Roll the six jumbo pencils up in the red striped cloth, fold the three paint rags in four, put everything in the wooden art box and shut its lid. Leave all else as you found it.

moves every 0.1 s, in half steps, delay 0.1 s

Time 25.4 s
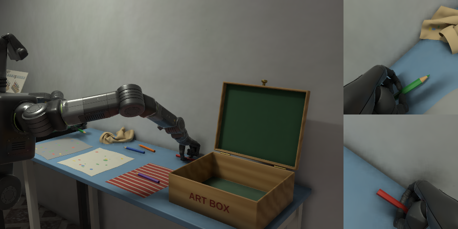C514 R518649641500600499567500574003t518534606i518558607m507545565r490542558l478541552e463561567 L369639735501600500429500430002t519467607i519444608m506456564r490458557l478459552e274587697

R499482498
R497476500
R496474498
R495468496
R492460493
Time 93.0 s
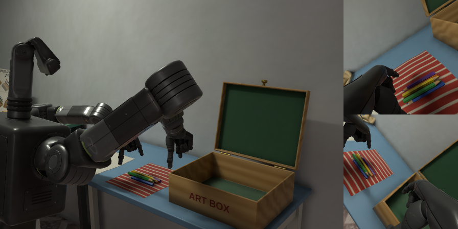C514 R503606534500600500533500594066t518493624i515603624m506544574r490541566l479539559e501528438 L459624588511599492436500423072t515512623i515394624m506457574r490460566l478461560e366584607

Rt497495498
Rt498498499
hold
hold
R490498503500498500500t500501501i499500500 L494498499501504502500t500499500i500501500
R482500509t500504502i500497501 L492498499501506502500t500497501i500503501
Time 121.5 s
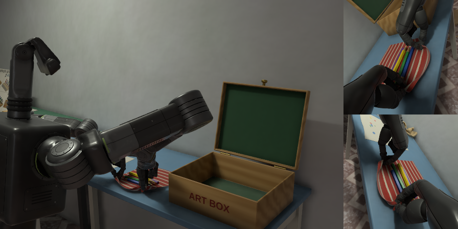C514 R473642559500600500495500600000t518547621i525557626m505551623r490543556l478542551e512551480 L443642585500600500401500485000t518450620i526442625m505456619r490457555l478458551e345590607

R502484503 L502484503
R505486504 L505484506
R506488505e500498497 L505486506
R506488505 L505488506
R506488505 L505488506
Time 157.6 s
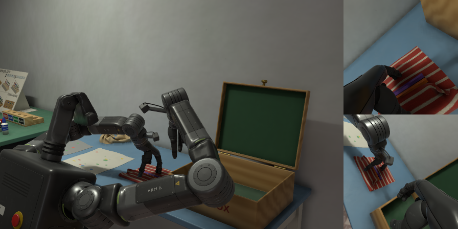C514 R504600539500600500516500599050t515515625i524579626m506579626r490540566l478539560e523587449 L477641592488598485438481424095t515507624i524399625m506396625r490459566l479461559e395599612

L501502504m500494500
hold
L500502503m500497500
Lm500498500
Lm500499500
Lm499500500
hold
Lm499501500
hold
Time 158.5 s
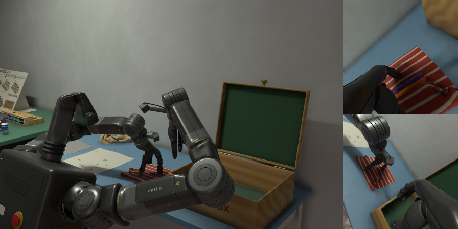C514 R504600539500600500516500599050t515515625i524579626m506579626r490540566l478539560e523587449 L477641592488598486437482424096t515510623i524396625m506393625r490459566l479461559e395599612

L497500500m500502500
L497494500
L496488498m500502501
L496480498m500502501
L492478493504498495500t500501500i500499500m500501500
L487482487511498489500
L485490484518500484500m500499500
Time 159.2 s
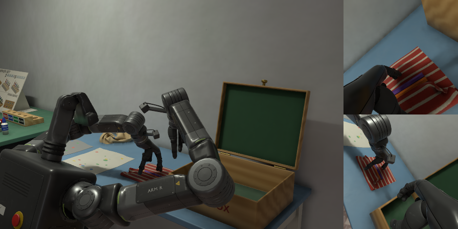C514 R504600539500600500516500599050t515515625i524579626m506579626r490540566l478539560e523587449 L477638592490599487438484423096t515511623i524396625m506396625r490459566l479461559e394597612

L483498485519500482500
L486506488515500486500
L491514492
L495518496
L497520500
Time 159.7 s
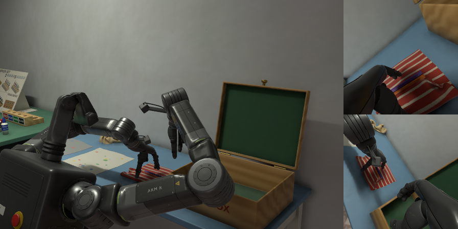C514 R504599539500600500516500599050t515515625i524579626m506579626r490540566l478539560e523587449 L475639589501600499437500423096t515511623i524397625m506395625r490459566l479461559e391596613

L497516500
L497512500
hold
hold
hold
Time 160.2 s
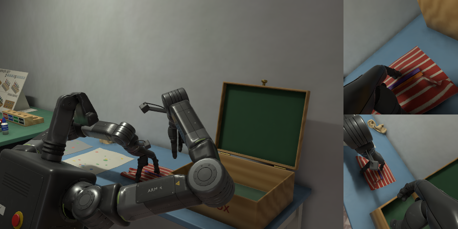C514 R504600539500600500516500599050t515515625i524579626m506579626r490540566l478539560e523587449 L474643589500600499437499423096t515511623i524397625m506395625r490459566l479461559e391598614

L500498500503498500500t500498501i499500500m500502500
L500496500t500496501i500501500
L499496498t500498501
L495496496t500497501
L494498495t500494502i500499500m500503500r500500499l500499499
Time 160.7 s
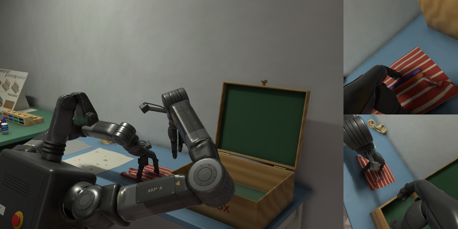C514 R504600539500600500516500599050t515515625i524579626m506579626r490540566l478539560e523587449 L475643589500600500437500422094t515508624i524401627m506396625r490459566l479461559e392598613

L494498495t500496500i500499499m500505500r500501500l500499500
L495498496
L495498496t500499499i500501499m500505500r500500501l500500501
L495496496t500498500i500503500m500504500
L495496496i500501500m500501500
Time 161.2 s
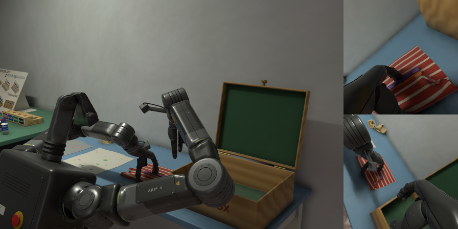C514 R504600539500600500516500599050t515515625i524579626m506579626r490540566l478539560e523587449 L474643588500600500437500422085t515503624i524402626m506403625r490460566l478461560e392598613

L495498496t500493501i500502501m500503500r500500498l501500499
L494498495t500492501i500503501m500504500r500500497l501500497
L494498495t500490501i500505501m500505500r500500497
L495498496t500497500i500502500m500502500r500500497l500500497
L495498496t500498500m500501500r500500497
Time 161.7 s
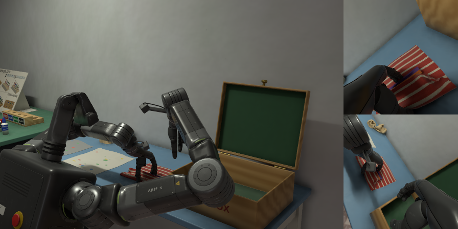C514 R504600539500600500516500599050t515515625i524579626m506579626r490540566l478539560e523587449 L473643587500600500437500422071t515493626i524406627m506408625r490460563l479460557e392598613

L495498496t500499500i500501500m500501500r500500497l500500498
L494498495t500496500i500503500m500503500r500500497l500499498
Lt500499500i500502500m500501500r500499498l500499498
L495498496t500499500m500501500
L495498496t500498500i500502500m500501500r500499499
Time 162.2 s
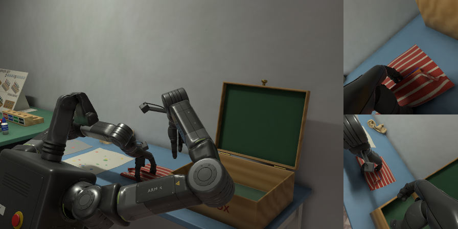C514 R504600539500600500516500599050t515515625i524579626m506579626r490540566l478539560e523587449 L472643586500600500437500422068t515491626i524408626m506409625r490460559l478459554e392598613

L494498495t500497500m500502500r500499499l500499499
L494498495t500499500m500501500
L494498495t500499499i500501499m500502499
Lt500499499i500502499m500502499r499499500
L495498496t500496499i500504500m500504500r499499499
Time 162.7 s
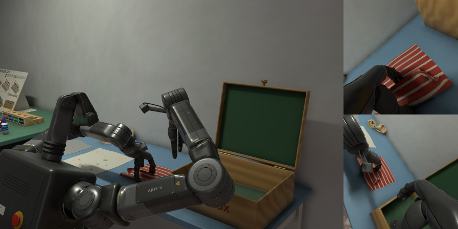C514 R504600539500600500516500599050t515515625i524579626m506579626r490540566l478539560e523587449 L471643585500600500437500422063t515489625i523410626m506411625r490458558l478458553e392598613

L495498496t500495499i500505500m500505500l500500499
L494498495t500494499i500505500m500506500r500499499
Lt500496500i500505500r501500500l501501500
L496498495t500495500m500505500r500500501l501501501
Li500505500m500505500r500501502
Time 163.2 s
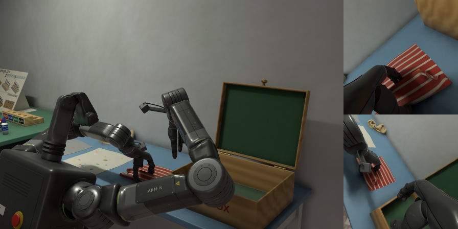C514 R504600539500600500516500599050t515515625i524579626m506579626r490540566l478539560e523587449 L471643585500600500437500422058t515487624i524414626m506415625r490458557l478459552e392597613

Lt500494500l500500501
L497500500l500500501
Lm500504500
hold
Li500504500
Lt501493499
Lm500505499
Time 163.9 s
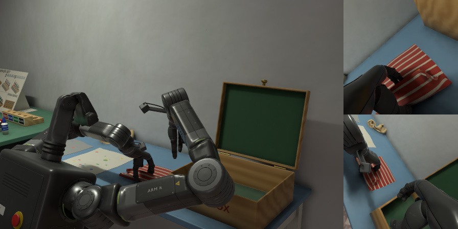C514 R504600539500600500516500599050t515515625i524579626m506579626r490540566l478539560e523587449 L471643584500600501437501422056t515487625i524415626m506416625r490458559l478459554e392597613

hold
Li500504500
hold
hold
Li499504500
Lm500504500
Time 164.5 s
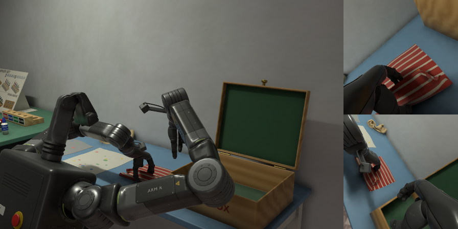C514 R504600539500600500516500599050t515515625i524579626m506579626r490540566l478539560e523587449 L471643584500600501437501422055t515486624i524416626m506417625r490458559l478459554e392597613

hold
hold
hold
hold
hold
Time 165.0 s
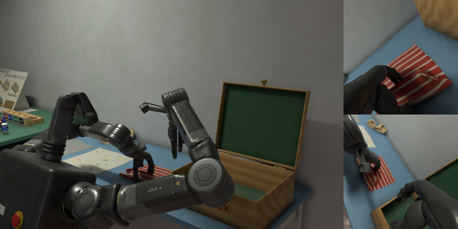C514 R504600539500600500516500599050t515515625i524579626m506579626r490540566l478539560e523587449 L471643584500600501437501422055t515486624i523416626m506417625r490458559l478459554e392597613

L498500501
L500500503t500496500i500503500m500503500r500500502l500500501
L500500503t500503500i500499500m500498500r500502503l500500502
L500498503t500504500m500498500r500502504l501502504
L500492503t500509500i500493500m500492500r500502504
L500482503t500509500r500500502l501501503
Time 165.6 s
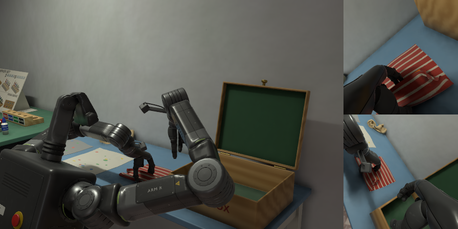C514 R504600539499600500516500599050t515515625i524579626m506579626r490540566l478539560e523587449 L471643585500600500437500422060t515490624i523415626m506415625r490460563l479461557e392597613

L498470501t500506500r500500502l500500502
L497462500t500501500i500500499m500500501r500499501
L492454503t500499500i500501500m500501500r500499501
L487450510t500497500i500501500m500503500
L476452518t500497500i500502500m500501499
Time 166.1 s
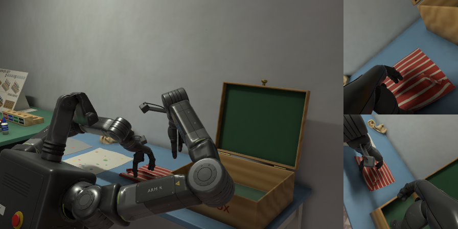C514 R504600539500600500516500599050t515515625i524579626m506579626r490540566l478539560e523587449 L471634586500600500437500422071t515496624i523411625m506410625r490460566l479461559e390593613

L468458525t500493500i500504500m500503500r500500498l500500499
L467470526t500497500m500503500r500500501l500500501
L470480523t500496500m500503500r499500500l501500500
L480490513t500501500r500500501l500500501
Lt500501500
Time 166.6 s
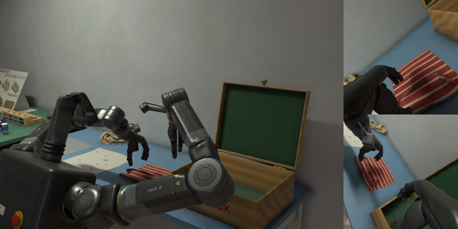C514 R504600539500600500516500599050t515515625i524579626m506579626r490540566l478539560e523587449 L464627591500600500437500422061t515490624i523414625m506414625r490460566l479461560e382591615

L497498500
hold
hold
R496492498 L497492500
R495476496502500499500e485462484 L496476498502500499500e496486495
R492458496e470424468 L495458496e491468489
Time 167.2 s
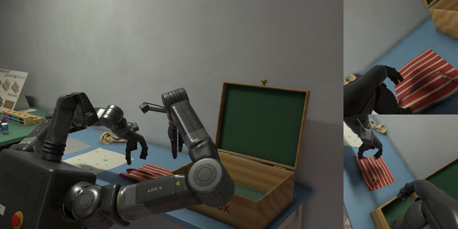C514 R504599539499600500516500599050t515515625i524579626m506579626r490540566l478539560e523587449 L464626591500600500437500422062t515492624i523414625m506415625r490460566l478461560e382591615

R491440495e459396461 L494442495e486452483
R494438495502500499500e458394469 L495438496502500499500e488448481
R499440498e462402477 L497440500e488448481
R498452501e471418485 L498454501e489454483
R500456503e475424487 L500458503e489456483
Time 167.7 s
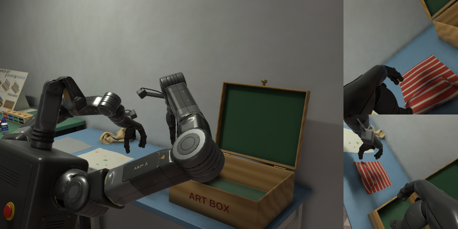C514 R503586538500600501516499599050t515515625i524579626m506579626r490540566l478539560e514564441 L463613590501600502437502422062t515492624i523414625m506415625r490460566l478461560e379579611

R498456501e476424488 L498456501e489454483
R497454500e474422490 L497454500e489452483
R498456501e477426493 L497458500e491454485
R500458503e476426496 L498460501e491456485
R500462503498500501500e478428497 L500462503498500501500e493458485
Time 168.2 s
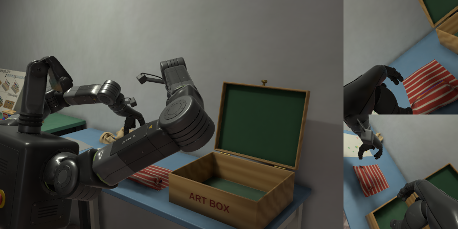C514 R503575538500600501516499599050t515515625i524579626m506579626r490540566l478539560e508545438 L463602591501600502437502422062t515492624i523414625m506415625r490460566l478461560e377567606

R500468503e479430499 L500468503e493462485
R501480504e483442501 L500482503498500501500e494472489
R500494503e491468502 L498496501
hold
L498500501
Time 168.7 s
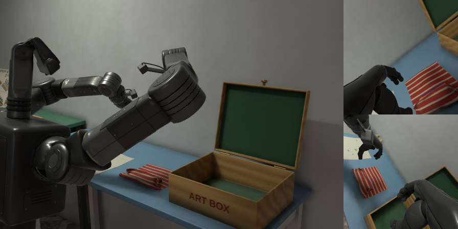C514 R503569539500600500516500599050t515515625i524579626m506579626r490540566l478539560e503530437 L463596591500600501437500422062t515492624i523414625m506415625r490460566l478461560e375559603

R497496500500500500500
R496494498
hold
L498496497499500498500
L499500496494500499500
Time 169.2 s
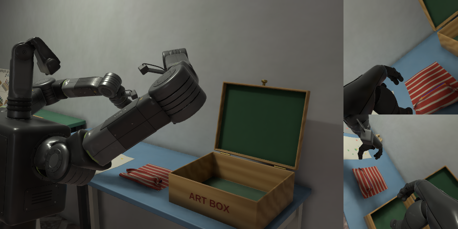C514 R504570539499600500516500599050t515515625i524579626m506579626r490540566l478539560e503530437 L463597591500600501437500422062t515492624i523414625m506415625r490460566l478461560e375559603

L500506490489500499500
L501510482485500497500e497506502
L502512473479500496500e497504502
L503514465472500497500e497506502
L502516458464498495500e497508502
